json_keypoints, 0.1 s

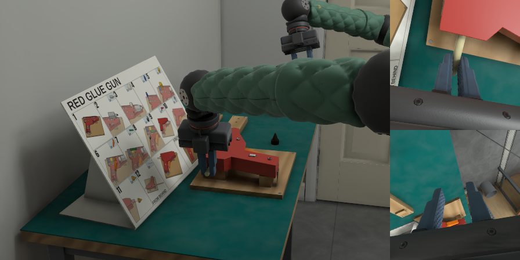R 509 -324 155, -15 53 -83, -96 13 26, 32. L 737 203 62, -3 -23 -97, -99 14 0, 9. Base. Camera 575 1325 594, 16 -92 -36, -99 -16 -3
{"right": {"points": [527.1, -387.9, 255.2, 533.9, -327.7, 148.4, 483.9, -320.7, 161.9]}, "left": {"points": [740.4, 230.3, 179.0, 722.5, 205.2, 62.1, 751.7, 201.2, 62.2]}, "base": [0.0, 0.0, 0.000]}

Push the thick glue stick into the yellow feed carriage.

{"right": {"points": [527.0, -389.0, 254.9, 533.8, -328.7, 148.1, 483.9, -321.8, 161.6]}, "left": {"points": [740.4, 231.1, 178.3, 712.1, 206.3, 61.6, 762.1, 199.5, 61.8]}, "base": [0.0, -0.1, -0.001]}
